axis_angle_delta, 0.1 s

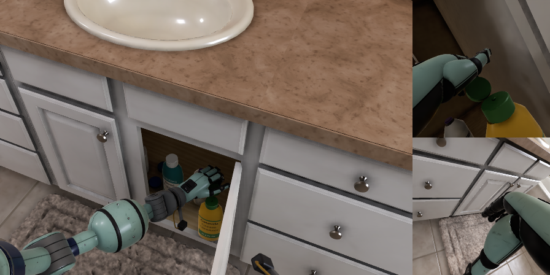R 551 7 602, 0 0 -100, 100 0 0, 96, tips 15 -12 123, 21 106 124, 4 106 125, -13 107 122. L 604 541 201, 59 12 -80, -73 -35 -59, 0, tips 65 -95 79, 23 -80 105, 5 -84 111, -13 -78 106. Camera 280 -110 1268, 27 61 -75, 92 -38 3

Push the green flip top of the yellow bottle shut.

right position: 0.0 0.0 0.0; rotation: -0.11 -0.99 0.02 0.1
left position: -1.0 -1.4 0.9; rotation: -0.96 -0.28 -0.01 1.1; thumb: 0.0 0.0 0.0; index: 0.0 0.0 0.0; middle: 0.0 0.0 0.0; ring: 0.0 0.0 0.1
